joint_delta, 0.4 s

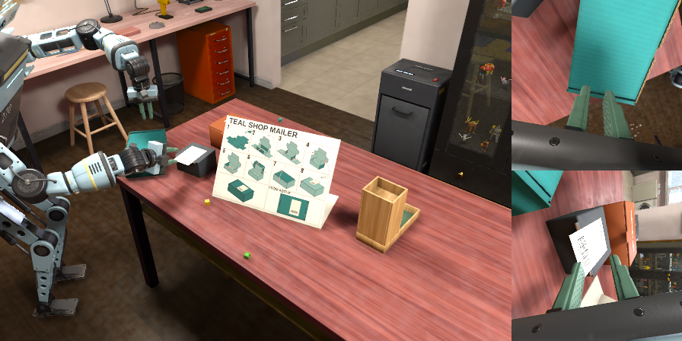R joints 69 32 -41 72 90 -40 -138, 696 -178 122, 59 69 -42, 26 34 91, 34. L joints 125 9 -111 67 107 -77 -36, 588 50 178, 0 1 -100, -100 1 0, 18. Torso joints 418. Base. Camera 869 -1564 1006, 7 81 -58, 99 -12 -3

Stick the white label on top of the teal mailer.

R490452511423524509416492 B500500500
